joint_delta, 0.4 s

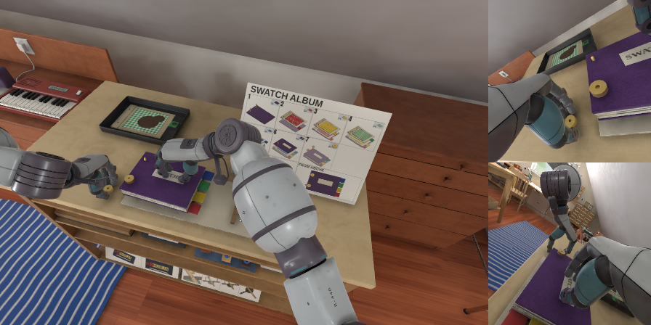R joints 88 37 -59 95 107 -66 -54, 695 1 100, -4 28 -96, -13 95 28, 25, tips 21 35 154, 30 81 154, 6 81 154. L joints 109 54 -102 130 36 -90 110, 613 201 20, 0 0 -100, -88 -47 0, 29, tips 22 -33 153, 34 -82 155, 9 -82 155. Torso joints 406. Base. Camera 369 -301 672, 61 19 -77, 37 -92 7

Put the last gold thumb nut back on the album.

R498499500499501501497501t500499499i500501500m500501500 L500500500499501501499474t500494500i500508500m500508500 B500500500
